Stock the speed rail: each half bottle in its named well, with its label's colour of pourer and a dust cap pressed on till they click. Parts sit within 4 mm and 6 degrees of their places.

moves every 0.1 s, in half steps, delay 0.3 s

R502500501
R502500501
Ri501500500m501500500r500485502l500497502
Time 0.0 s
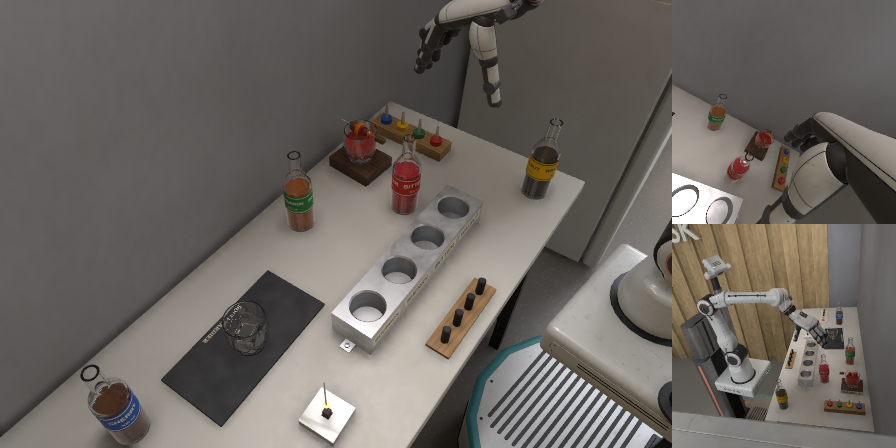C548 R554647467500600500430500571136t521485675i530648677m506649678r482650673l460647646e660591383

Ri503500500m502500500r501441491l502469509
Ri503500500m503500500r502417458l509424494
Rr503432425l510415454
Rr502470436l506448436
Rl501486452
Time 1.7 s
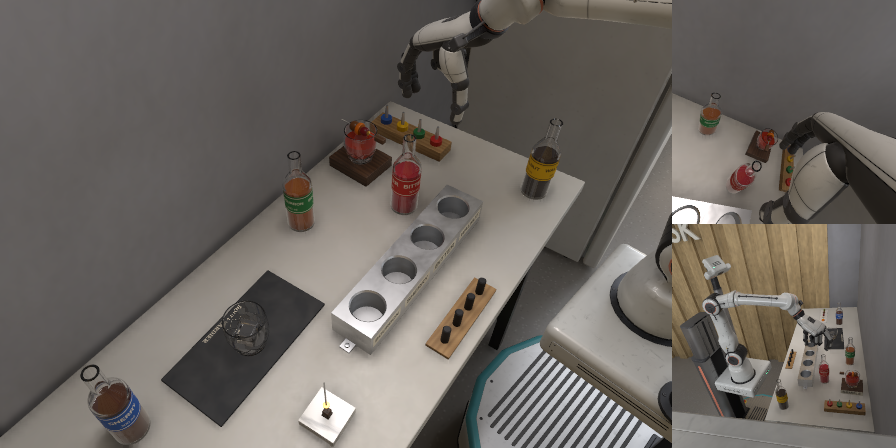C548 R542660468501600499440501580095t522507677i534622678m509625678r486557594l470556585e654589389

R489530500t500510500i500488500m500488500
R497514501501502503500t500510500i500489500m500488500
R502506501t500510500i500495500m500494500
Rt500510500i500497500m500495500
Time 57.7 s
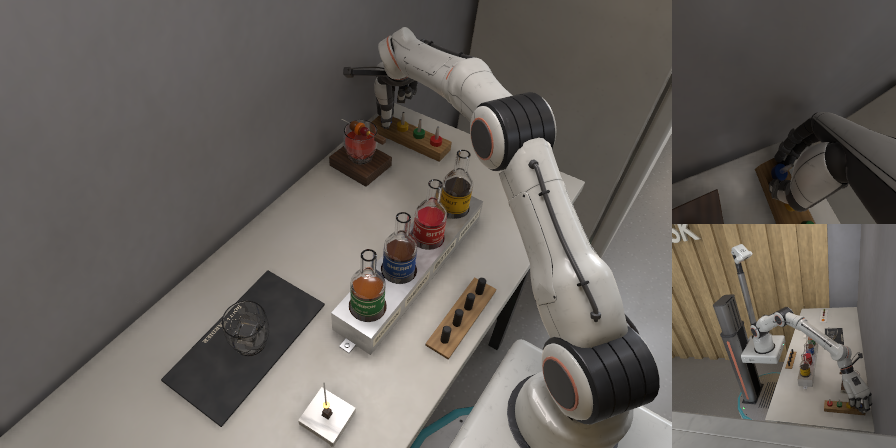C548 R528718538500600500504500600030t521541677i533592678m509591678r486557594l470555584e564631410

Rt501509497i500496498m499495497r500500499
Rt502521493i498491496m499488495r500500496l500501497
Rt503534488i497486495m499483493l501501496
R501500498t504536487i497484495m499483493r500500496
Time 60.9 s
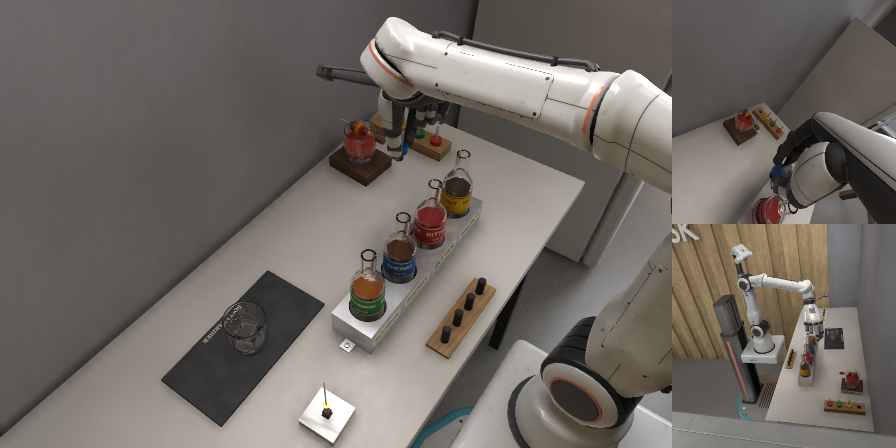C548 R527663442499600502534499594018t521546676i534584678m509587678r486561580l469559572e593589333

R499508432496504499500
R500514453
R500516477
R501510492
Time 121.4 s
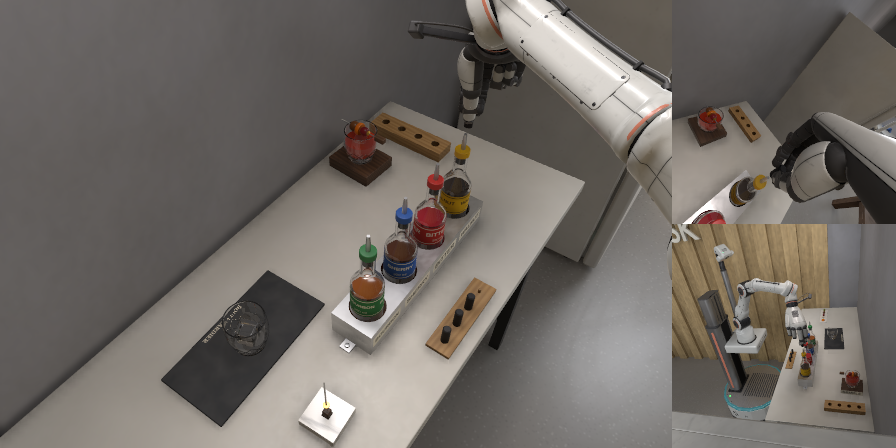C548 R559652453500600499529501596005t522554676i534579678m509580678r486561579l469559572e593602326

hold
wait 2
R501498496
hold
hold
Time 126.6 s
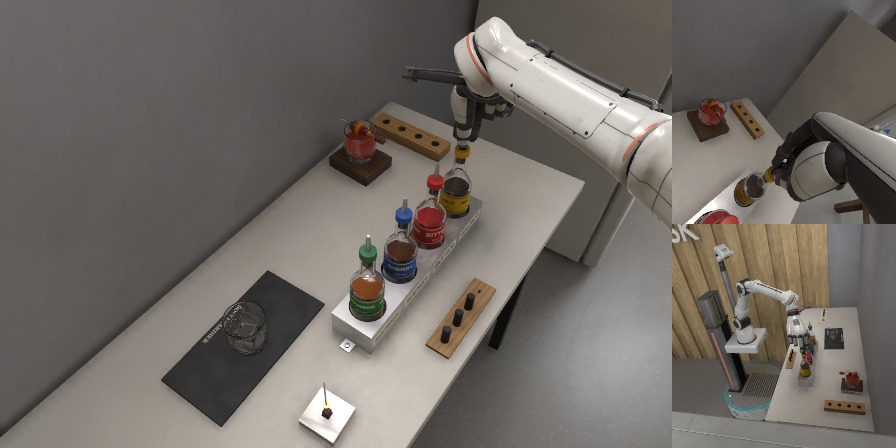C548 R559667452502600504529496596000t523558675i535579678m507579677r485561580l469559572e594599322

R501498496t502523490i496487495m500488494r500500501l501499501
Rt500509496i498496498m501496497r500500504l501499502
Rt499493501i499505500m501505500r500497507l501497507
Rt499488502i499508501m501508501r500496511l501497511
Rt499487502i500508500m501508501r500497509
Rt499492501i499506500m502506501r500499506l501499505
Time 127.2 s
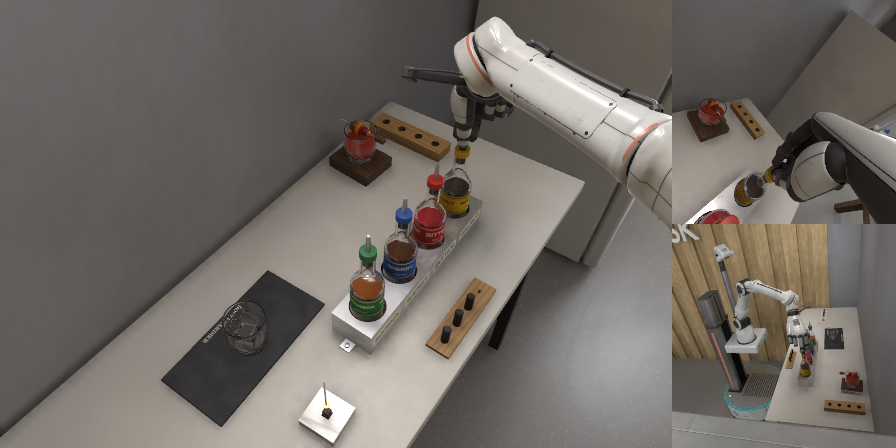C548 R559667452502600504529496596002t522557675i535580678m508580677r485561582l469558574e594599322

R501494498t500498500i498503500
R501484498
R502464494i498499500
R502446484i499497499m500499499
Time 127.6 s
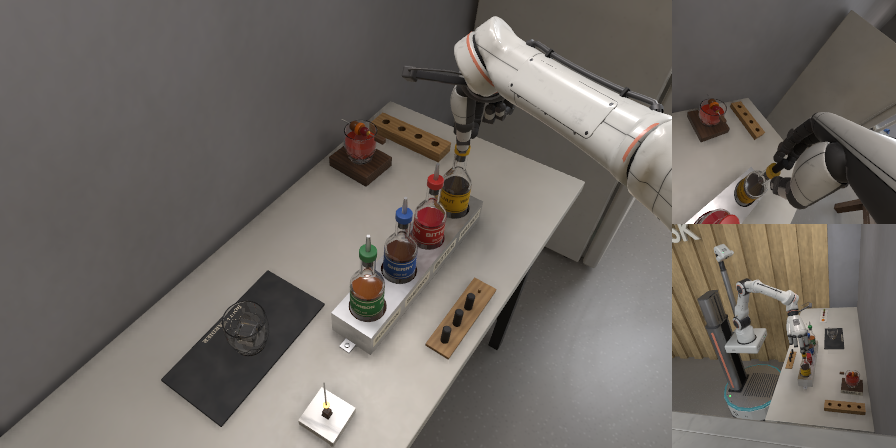C548 R559666452502600504529496596023t521545677i535589678m508589678r486557592l470555584e594599322

R503454456i500497499m499498499
R504472431i501498500
R505498410499498502500
R505520398497496501500m500499500
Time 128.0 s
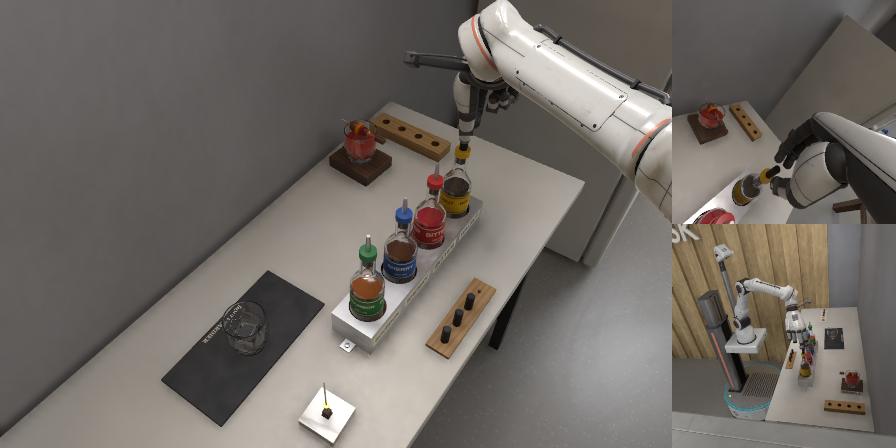C548 R559658449501600504529496596023t521545677i533589678m510590678r486557593l470555584e594598320

R506538396496496499500
R505548400496494499500
R506558407496494501500
R506568413496494501500
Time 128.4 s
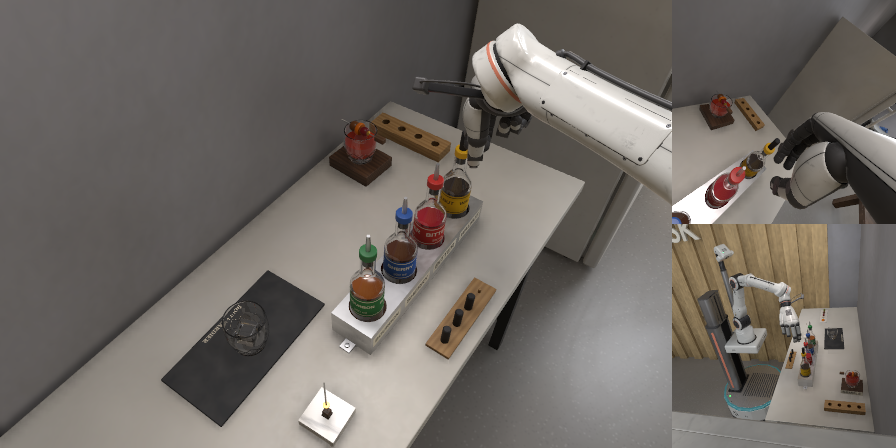C548 R560660430501600504527496596022t521545677i534588678m509588678r486557593l470555584e600592304

R507578424496496501500
R504586436496496501500
R502594448496494501500
R502600458496494501500
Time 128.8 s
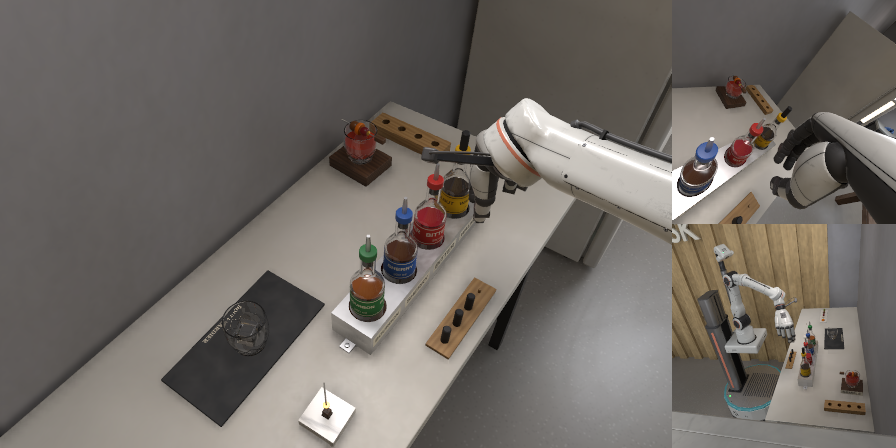C548 R561674410501600503523497597021t521545677i534588678m509588678r486557593l470555584e608589289

R502596471497496501500
R502588482497496501500
R502570490
R502552494
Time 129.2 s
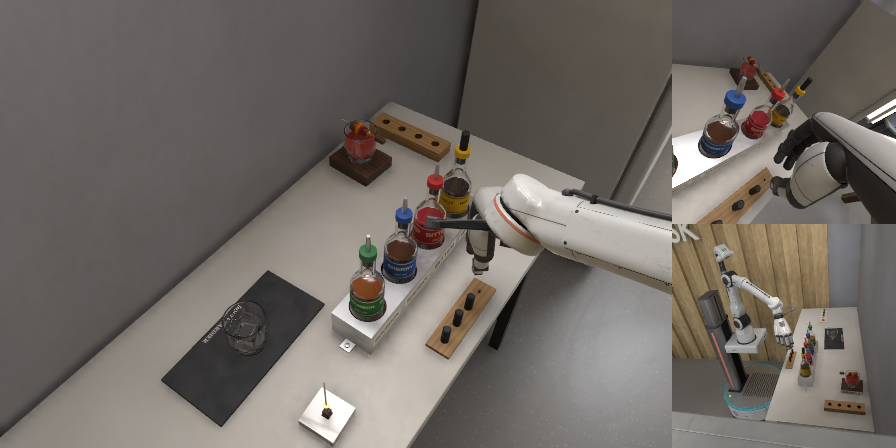C548 R561692400501600501519499598021t521545677i534588678m509588678r486557593l470555584e610589285

R501530496
R501514498
hold
hold
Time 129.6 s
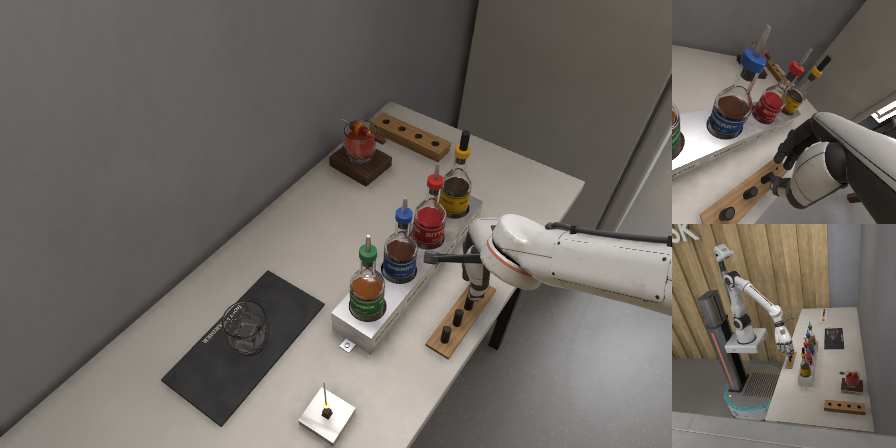C548 R561709397500600500517500598021t521545677i534588678m509588678r486557593l470555584e607589290

hold
hold
hold
R499500502
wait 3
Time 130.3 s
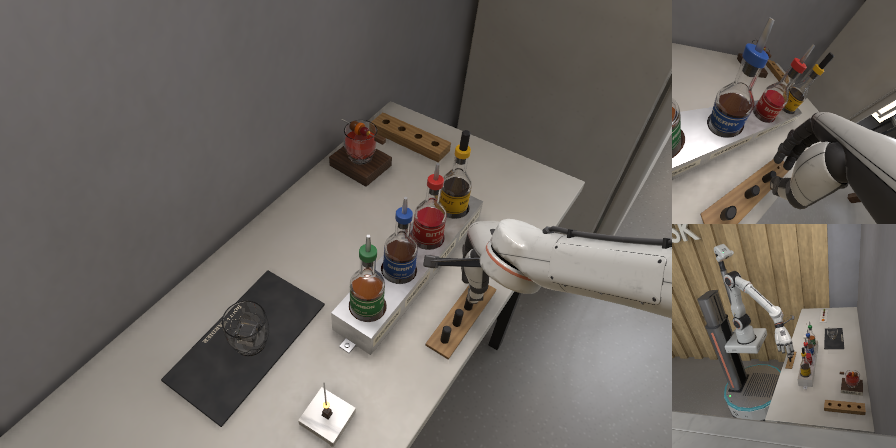C548 R561710397500600500518500598021t521545677i534588678m509588678r486557593l470555584e606589291

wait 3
R502504501
R501510498
R501522498
R501532498
R501532498
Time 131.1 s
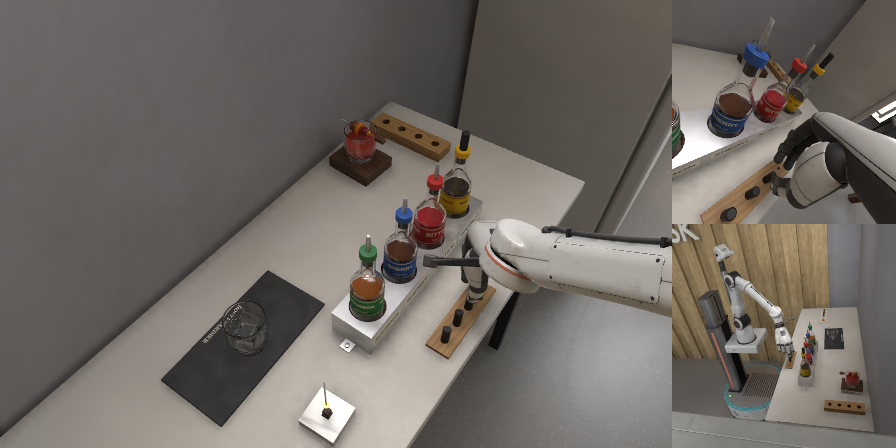C548 R561711397500600500518500598021t521545677i534588678m509588678r486557593l470555584e606589291

R501524498
R500514500
hold
R501502498
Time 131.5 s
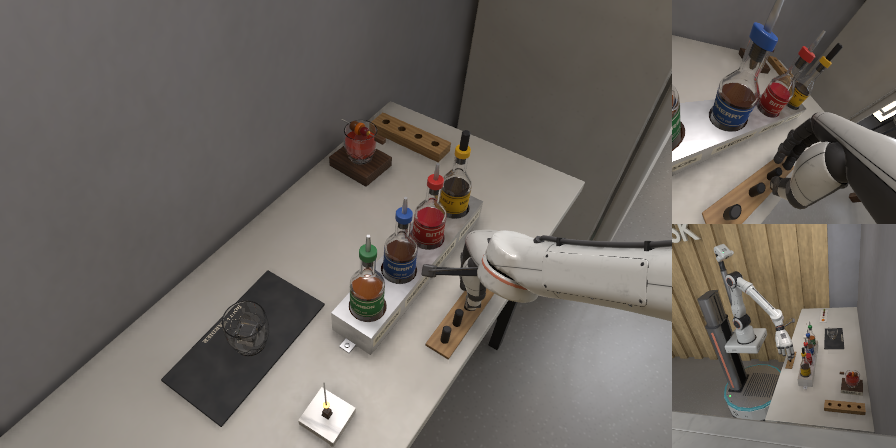C548 R561717397500600500518500598021t521545677i534588678m509588678r486557593l470555584e604590295

hold
hold
hold
R502500501t500505500i500495500m500496500
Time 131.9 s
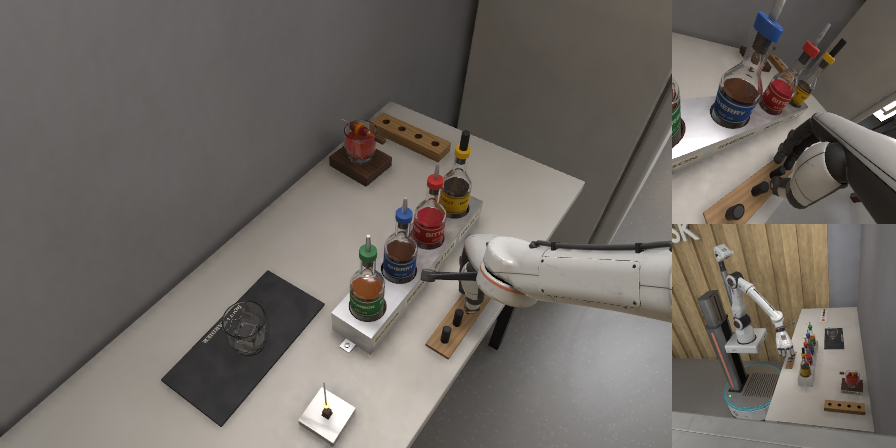C548 R561719397500600500518500598021t521545677i534588678m509588678r486557593l470555584e603590296

hold
Rt500505500i500494500m500496500
R501500498t500504500i500494500m500496500
Rt500504500i500494500m500496500
Rt500501500i500494500m500495500
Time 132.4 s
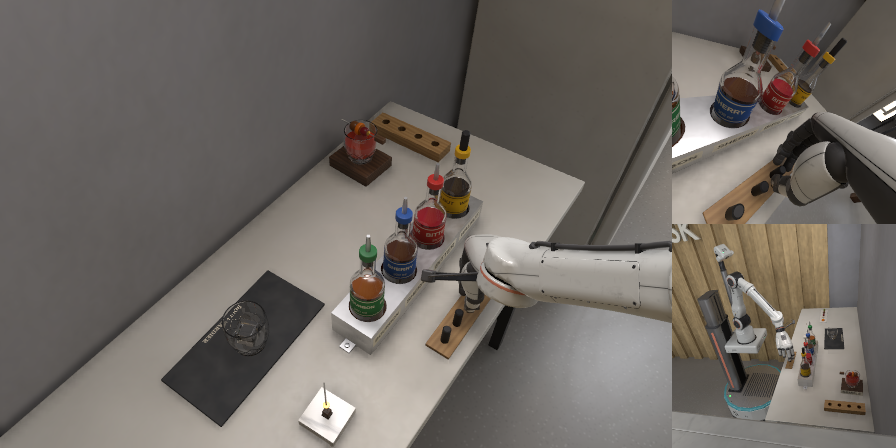C548 R561719397500600500518500598013t522549677i534583678m509584678r486557593l470555584e603590296

Rt500503499i499498499m500499500
Rt501508497i499497498m500498498r500501498l500501498
Rt501514496i498497498m500497498r500500496l501501496
R500498500i499495498m500496497r500500496
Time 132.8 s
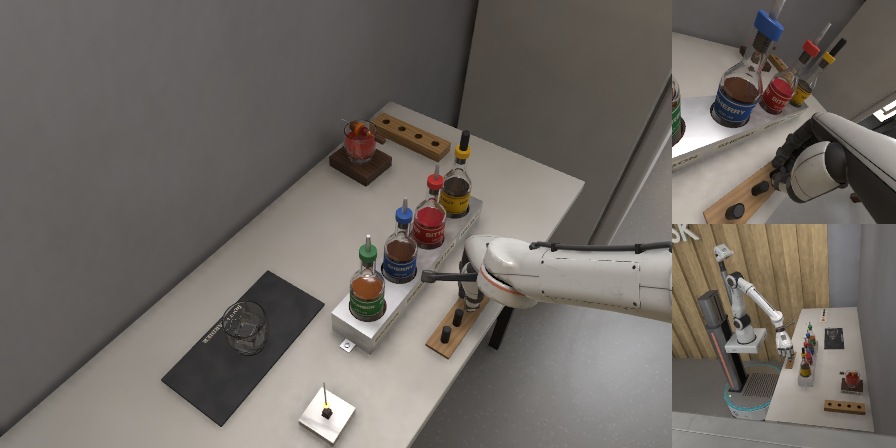C548 R561719397500600500518500598007t521550677i534578679m509580678r486557593l470555584e603590296

R500494500i498494498m499495498r500500496l501501496
R500484500i499493498m499494498r500501496l501501496
R500460500r500501496
R499434502r500501496l500501497
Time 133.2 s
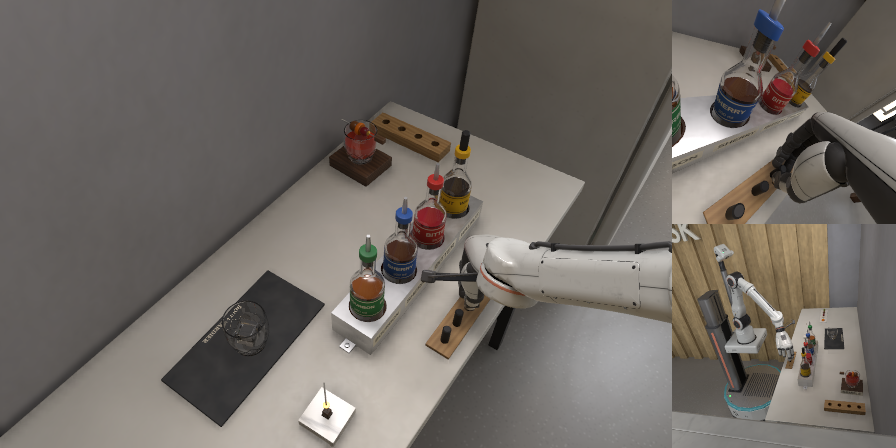C548 R561719397500600500518500598005t522553676i534579678m509581678r486557590l470556581e603590296

R497410508r500501496l500501497
R495396515
R489392524r500501497l500501497
R485392531
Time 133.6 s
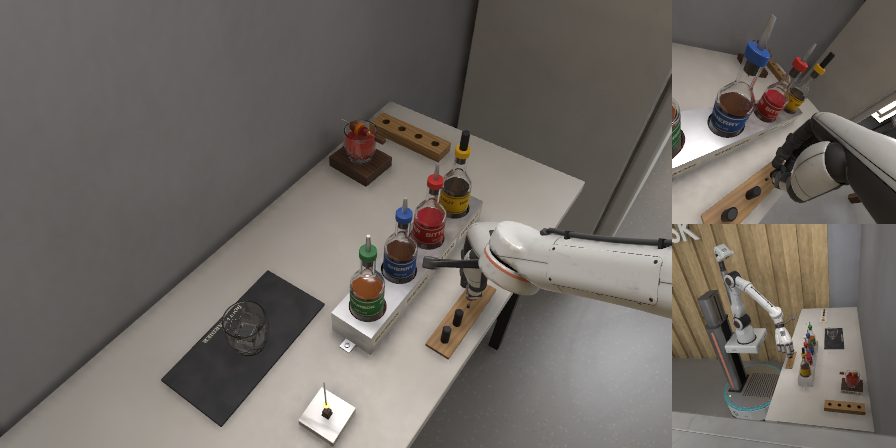C548 R561708397500600500518500598004t522554676i534578678m508581678r486558584l470558576e606589292

R482398538r499502498l500501498
R477402545
R473410552
R470410559500498500500
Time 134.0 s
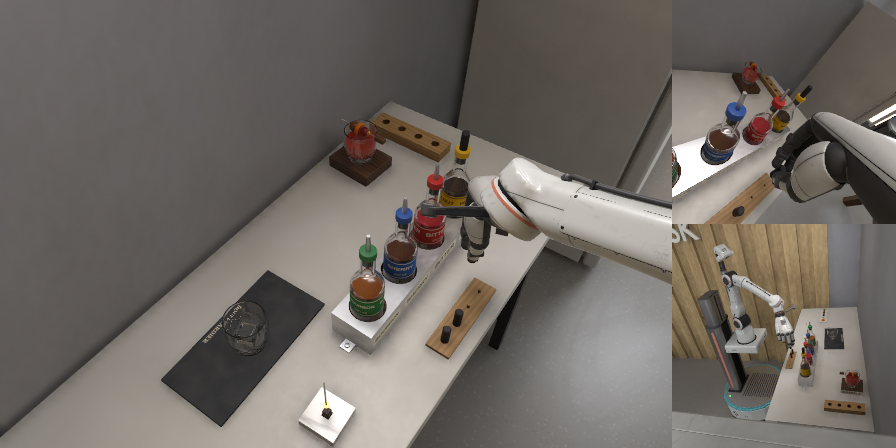C548 R558685403500600500518500598004t522554676i534578678m508581678r486559581l469559573e609589286

R468416565
R467424567
R468436565
R472448560502498501500
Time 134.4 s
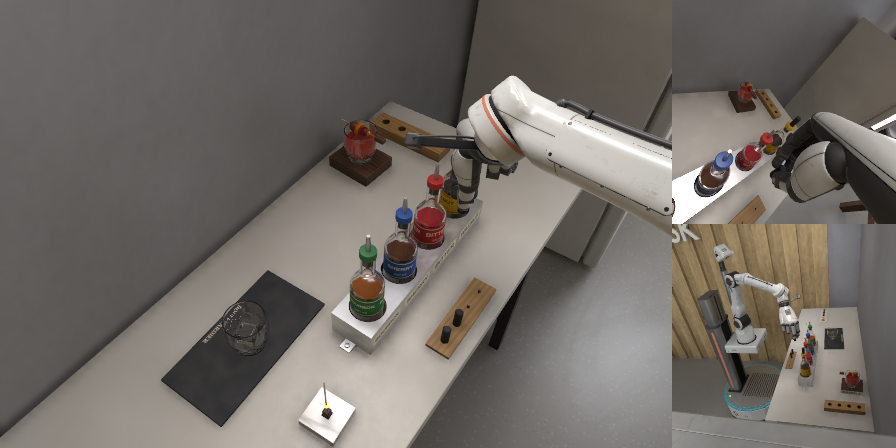C548 R552665415500600499517500599004t522554676i534578678m508581678r485560580l469559572e605590293

R479470546
R486490533
R491502518
R498504506
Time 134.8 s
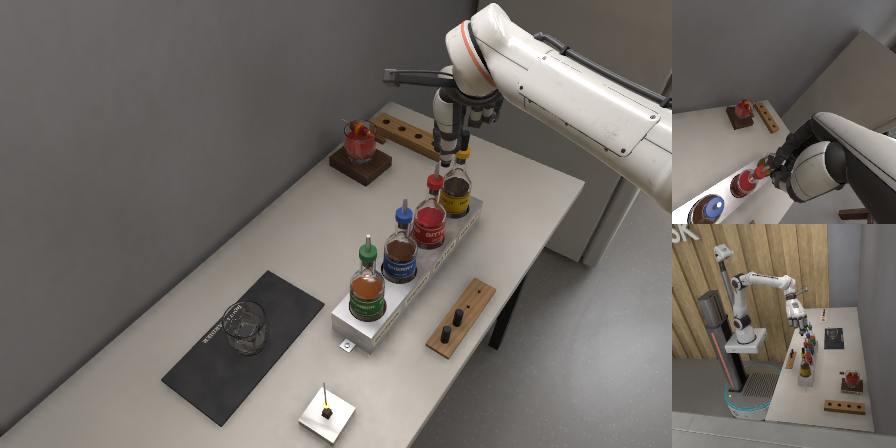C548 R545652429500600499516501599004t522554676i534578678m508581678r485560580l469559572e598593306

hold
hold
hold
hold
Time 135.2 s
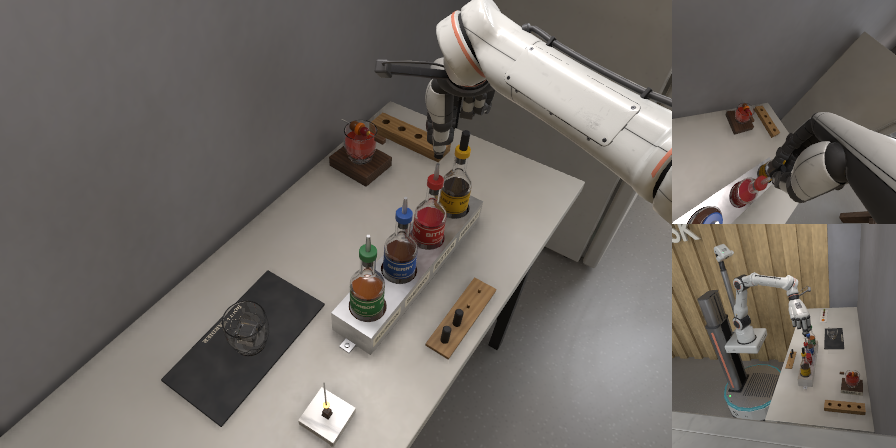C548 R543652432500600499516501599004t522554676i534578678m508581678r485560580l469559572e595595310

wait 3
R499502496504500499500
R498510493507500498500
R499520491507500498500
R499530491507500498500
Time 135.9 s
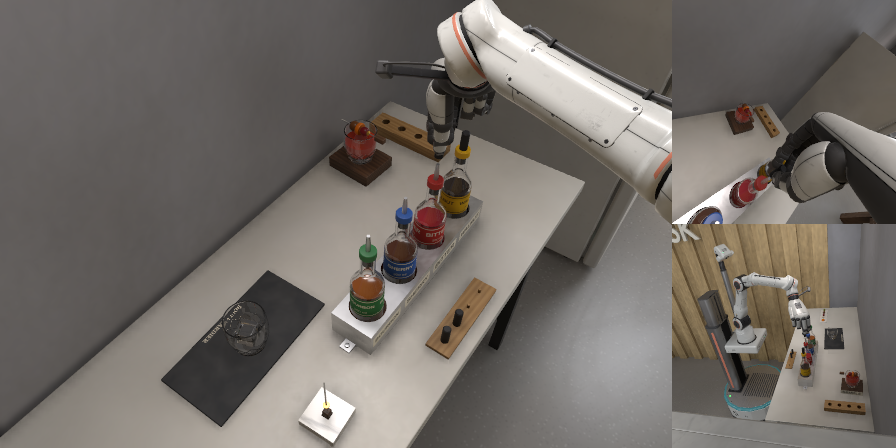C548 R544652432500600500516500599004t522554676i534578678m508581678r485560580l469559572e595594310

R500534494
R499536496
R501528498
R501522498
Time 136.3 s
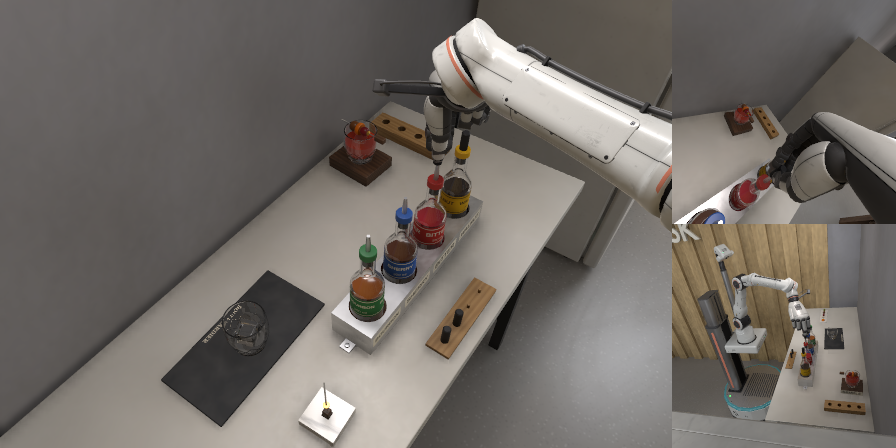C548 R543657431501600505516495599004t522554676i534578678m508581678r485560580l469559572e596593307

R503514499
hold
R503500499
R501498498
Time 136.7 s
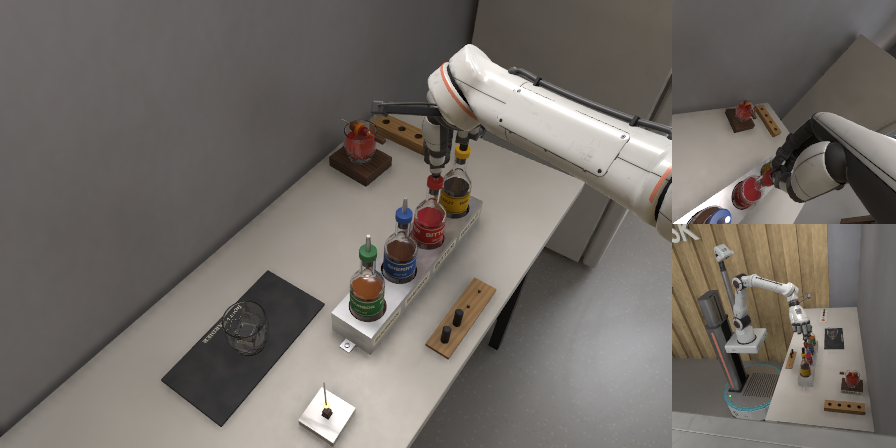C548 R543664431502600505516494599004t522554676i534578678m508581678r485560580l469559572e596593307

Rt500510497m500494497r500501499
hold
Rt500513495i498493497m500493496r500501500
R501502498t501523491i497488495m500488494r500500501l501500501
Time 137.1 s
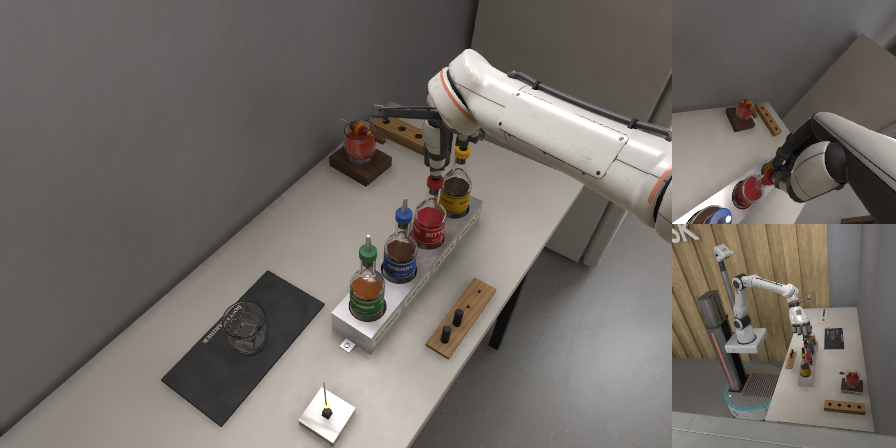C548 R543665431502600505516494599004t522554676i534578678m508581678r485560580l469559572e596593307

R501506498t502529488i496486494m499486493
R501516498i496486494m499485493r500500499
R501524498l500500499
R501532498
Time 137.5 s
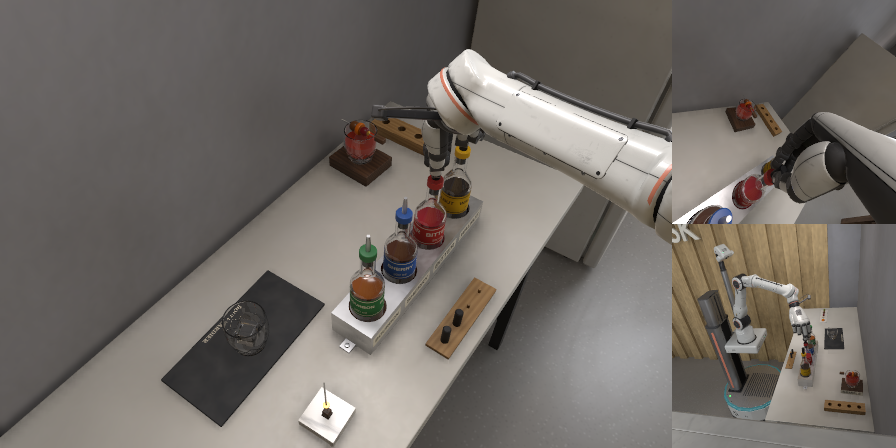C548 R543665431502600505516494599003t522554676i534577678m509580677r486561580l469559572e596593307

R501538498t503529488m500486494
R501540498
R501540498
hold
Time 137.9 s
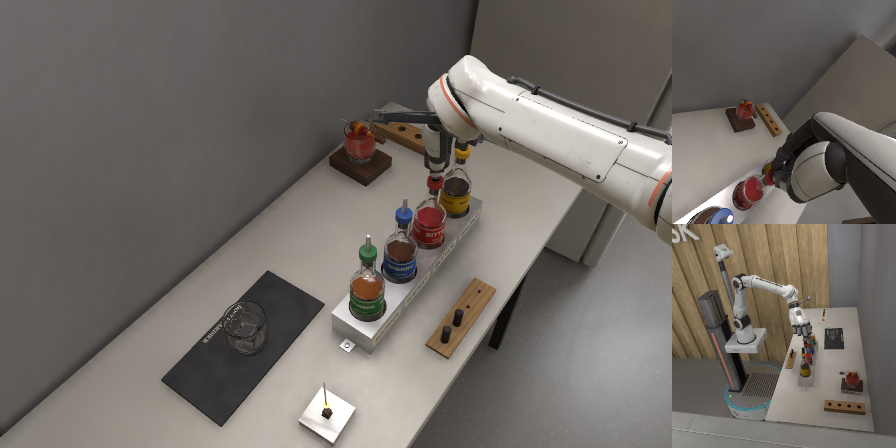C548 R543666431501600507516493598002t521555675i533577677m508580677r486561580l469559572e596593307

hold
R501536498
R501532498
R500520500
R500508500
R500498500
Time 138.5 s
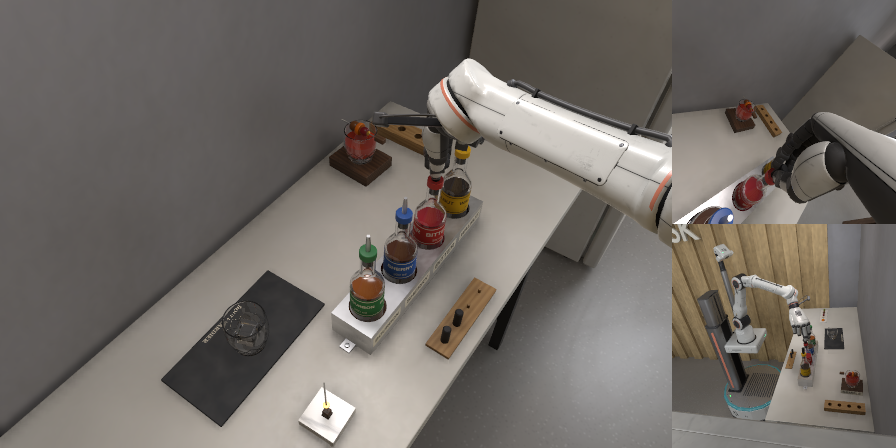C548 R543666431501600508516492598002t521556675i533577677m508580677r486561579l469559572e596593307

R501490498
R501488498
R501486498
hold
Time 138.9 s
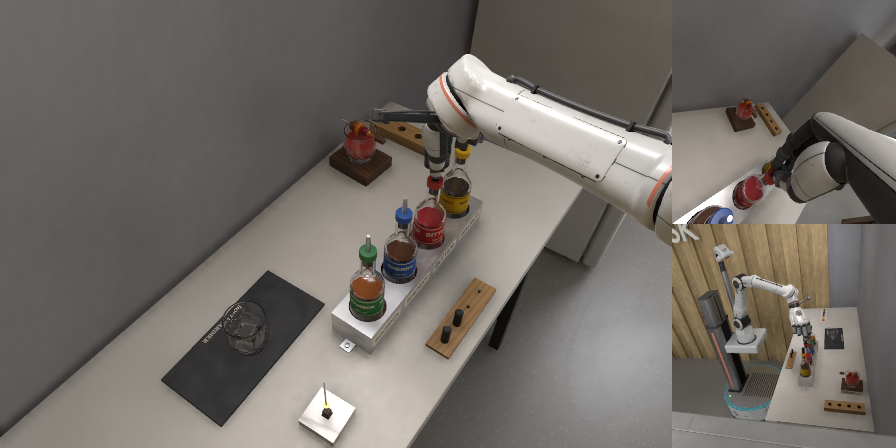C548 R543666431502600506516494599002t522556675i533577677m508581677r486561579l469559572e596594307

hold
hold
R503500499
R503504499
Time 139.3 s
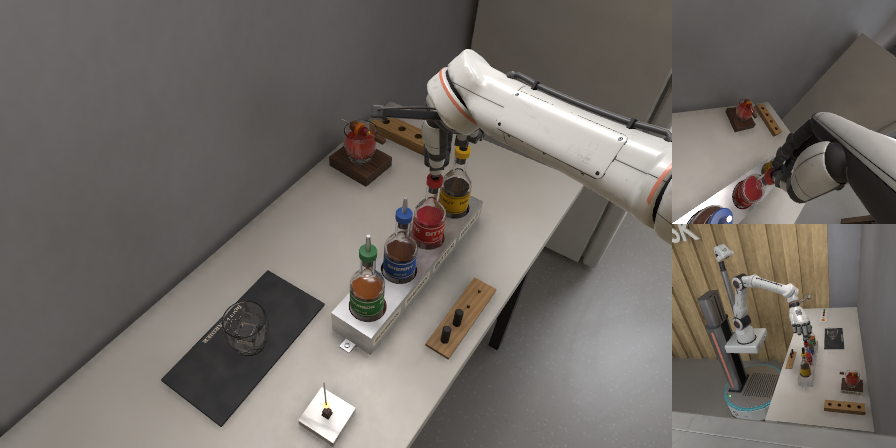C548 R543665431502600505516494599002t522555675i533577678m508581677r486561579l469559572e596593307

R501504498
R501500498
hold
hold
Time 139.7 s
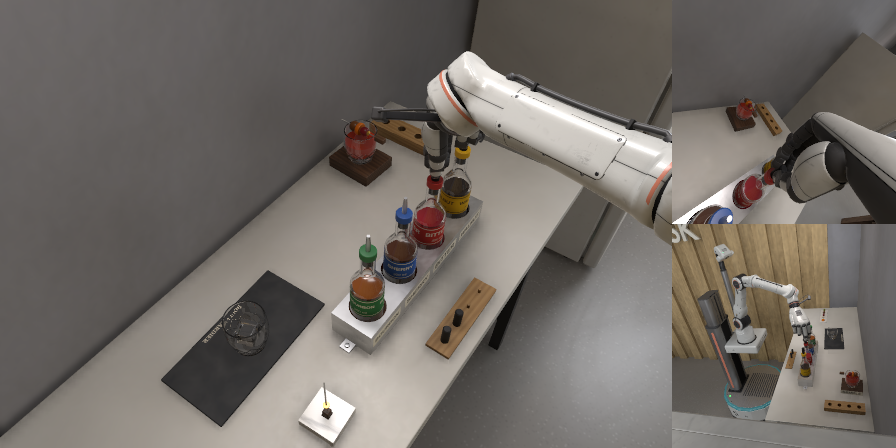C548 R543666431502600505516495599002t522555675i533577678m508581677r486561579l469559572e596593307

hold
hold
R503500497
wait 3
Rt502515495i498493498m500492497
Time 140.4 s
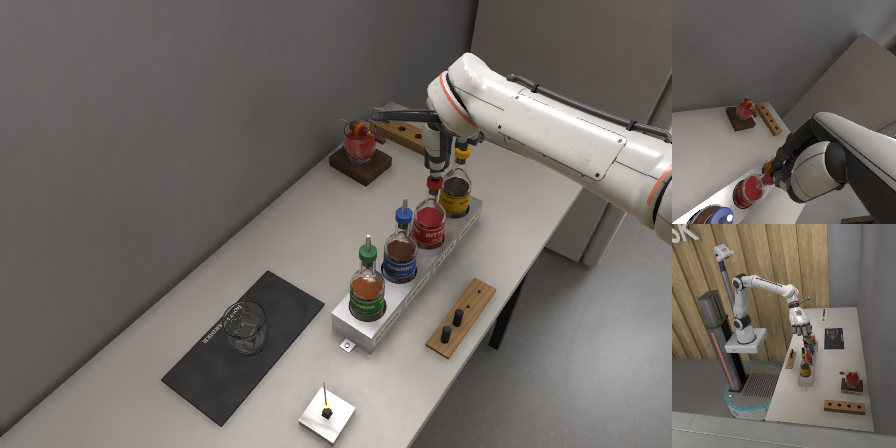C548 R543666431502600506516494599002t522555675i533577678m508581677r486561579l469559572e596593307

R501498498t500500501i500499500m500499500
Rt500499500i500501500m500501500
Rt500499499i500501499m500502499
Rt500499499i500502500m500502500
Rt500498500i500503500m500503500
R503494499t500493500i500509500m500506500r500500504l501498504
R503486499t500493501i499509500m500507500r500498505
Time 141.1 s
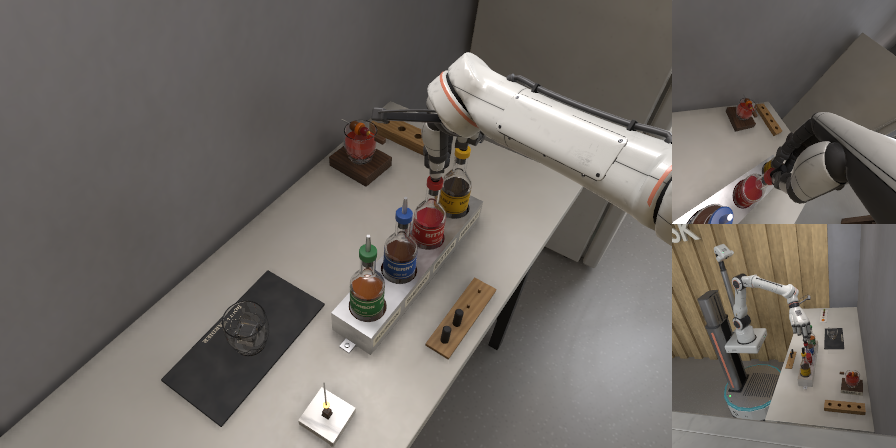C548 R543666431502600505516494599006t522553676i534579678m508582677r486561579l469559572e596593307

R501468496i500506500m501503500r500497510l501497508
R503456491t500498501i500501501m501499501l500499505
R507462475i500499500r500500505l500499503
R511480457m500499500r500500503l501500502
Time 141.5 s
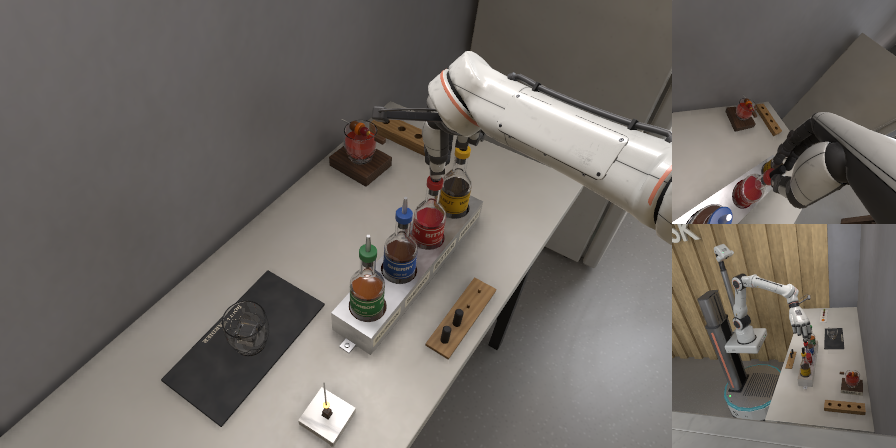C548 R543665431502600505516494599019t522547676i534587678m508588677r486560583l469558575e596593307

R516508438r500500503l501500502
R521532425498502499500l501500502
R523550419r500499502l500500503
R522560421496504501500
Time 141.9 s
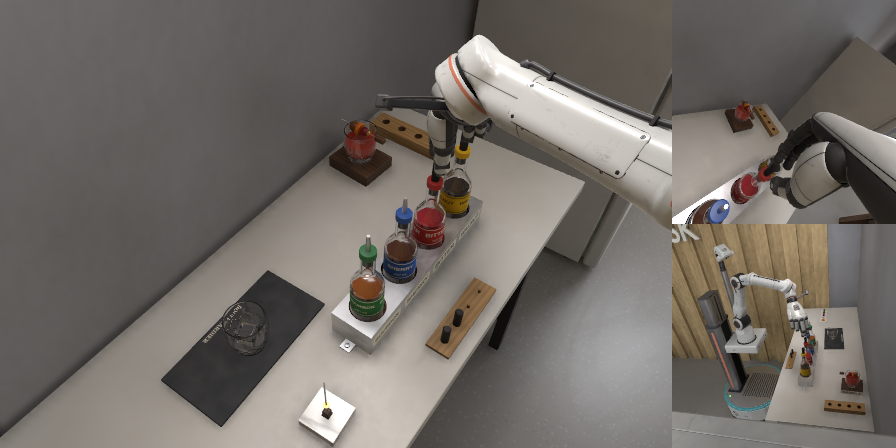C548 R544658426501600506516494599021t521545677i533588678m509588678r486558591l469556581e599592302

R520566427
R519572430496504501500l501500501
R519578437496504501500
R516580444496502501500
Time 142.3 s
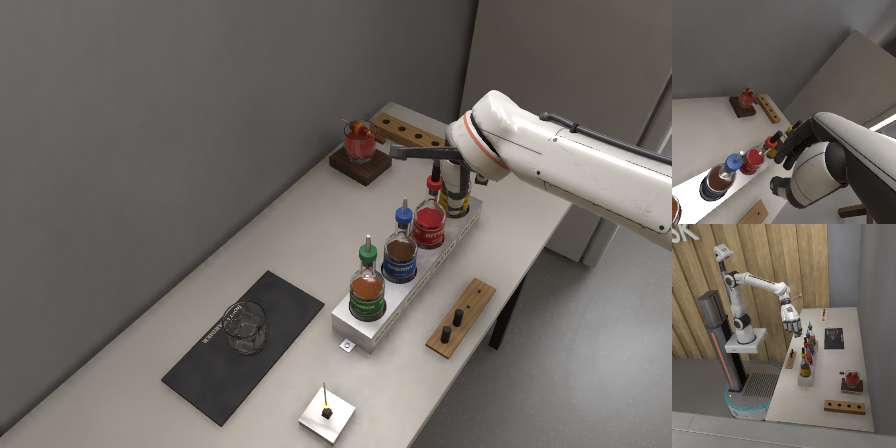C548 R549668409501600505518495598021t522545677i533587678m509588678r486557594l469556584e606589290

R515586454496502501500
R512590462496504501500
R508586473496502501500
R504576482496502501500
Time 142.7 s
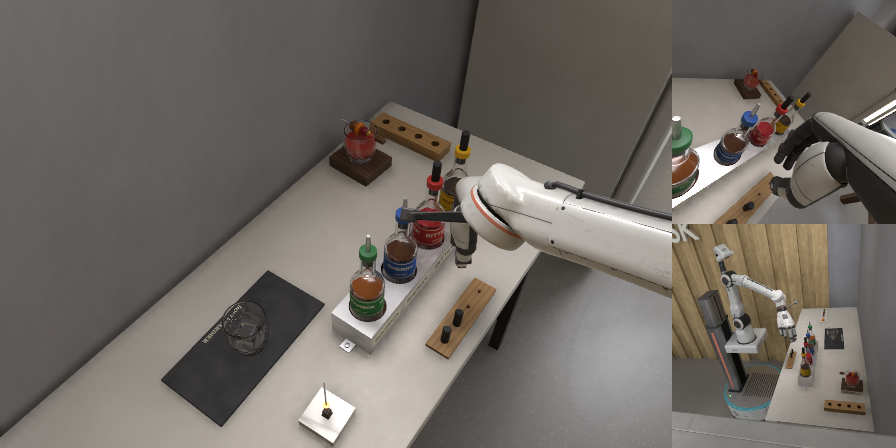C548 R552683397501600503520496598021t522545677i533587678m509588678r486557594l470556585e611589283

R503560491
R501540496
R501524498
R501510498
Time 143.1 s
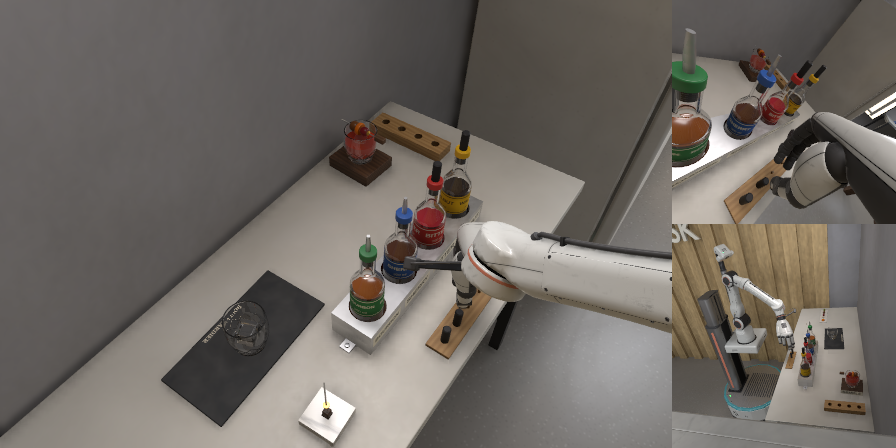C548 R555704389500600500522500598021t522545677i533587678m509588678r486557594l470556585e609589286

hold
hold
hold
R502500501
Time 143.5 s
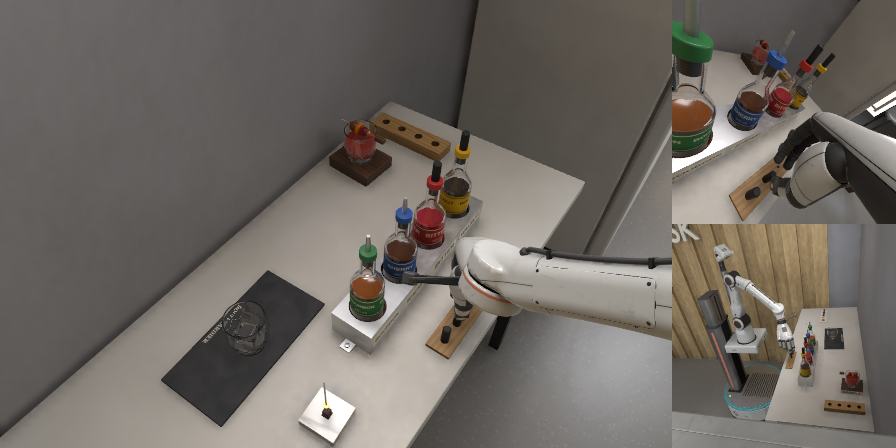C548 R555710388500600500522500597021t522545677i533587678m509588678r486557594l470556585e606589289

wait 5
R500498500
hold
hold
R500500500
hold
hold
R500502500
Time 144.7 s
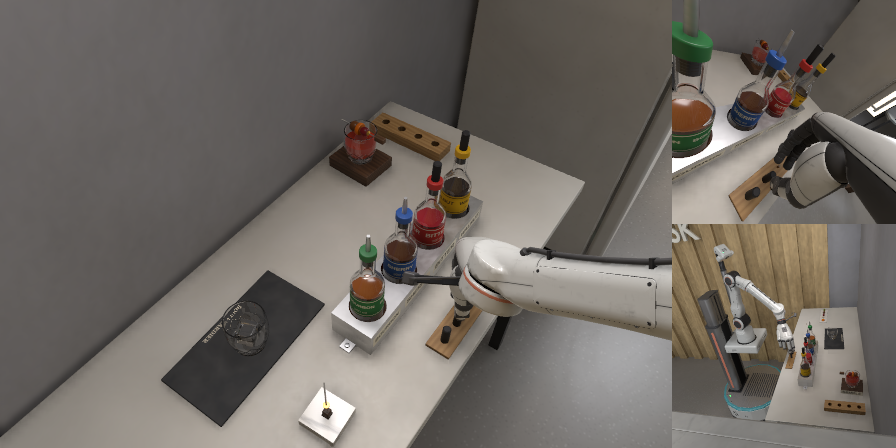C548 R555710388500600500522500597021t522545677i533587678m509588678r486557594l470556585e607589289

R500510500
R499522497
R499530496
R501530496
R501526498
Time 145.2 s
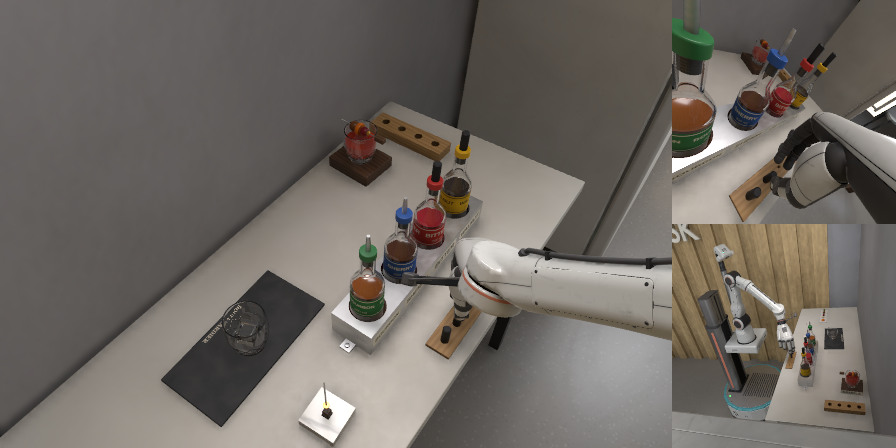C548 R554711388500600500522500597021t522545677i533587678m509588678r486557594l470556585e606589290

R500514500
R500506500
hold
hold
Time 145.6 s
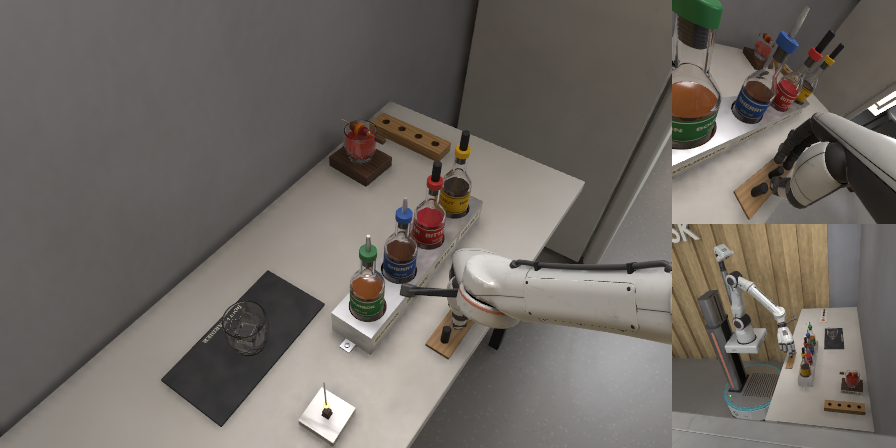C548 R554718388500600500522500598021t522545677i533587678m509588678r486557594l470556585e603590293

hold
R503500499t500506500i500496500m500495500
hold
R500500500t500505500i500495500m500495500
R500500500t500505500i500495500m500495500
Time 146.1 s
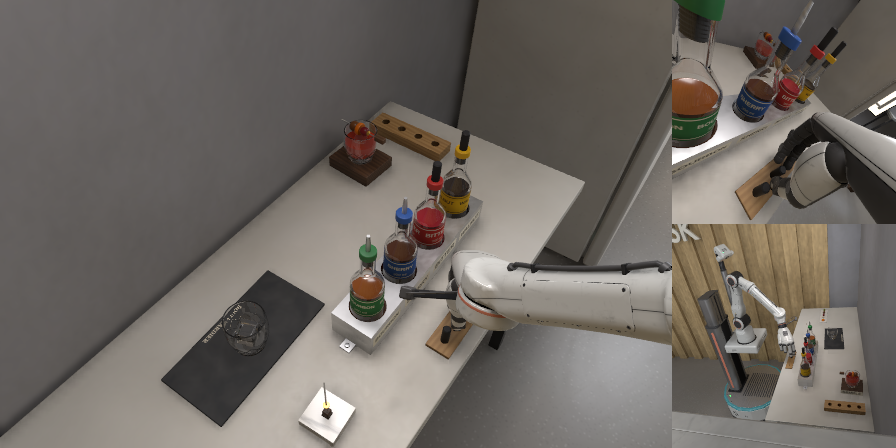C548 R554719388500600500522500597021t522545677i533587678m509588678r486557594l470556585e603590293

Rt500505500i500495500m500495500
Rt499500500i500495500m499500500
Rt500503499i500499500m500498499
Rt500508497i500498499m500496498r500501499l500500499
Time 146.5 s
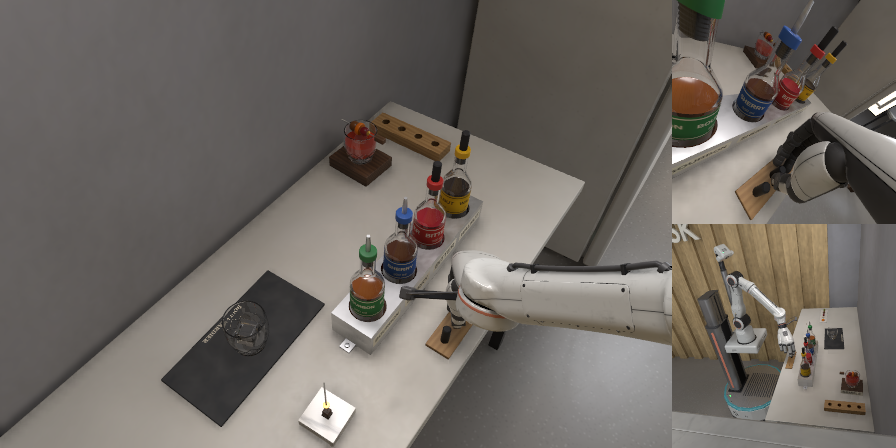C548 R554719388500600500522500597009t522551677i534581678m509581678r486557594l470556585e603590293

Rt501512497i499497499m500494498r500500496l500500496
Ri499496498r500500496l501500496
R500494500r500500496l501501496
R500484500t500509497r500500496l501501496
